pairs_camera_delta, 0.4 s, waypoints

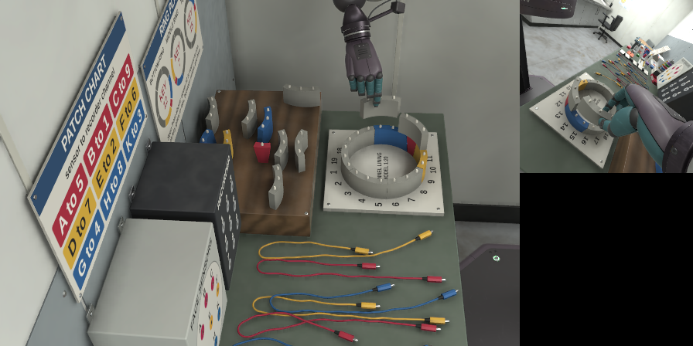R 262 -171 1528, 19 76 62, 8 62 -78, 4, tips 15 35 124, 16 61 125, 7 45 63, -10 42 56, -22 42 51. Base. Camera 1064, -7 -70 -71

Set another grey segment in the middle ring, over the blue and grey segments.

position x=+7 y=+27 z=+27 rotation rx=+0.0 ry=+0.1 rz=-0.1 grip=-4 thumb thumb_x=+3 thumb_y=+10 thumb_z=-3 index index_x=+1 index_y=-10 index_z=-3 middle middle_x=+0 middle_y=+0 middle_z=+0 ring ring_x=-1 ring_y=+1 ring_z=+0 little little_x=+0 little_y=+0 little_z=+0 | base forward=+0 left=+1 turn_left=+0.0
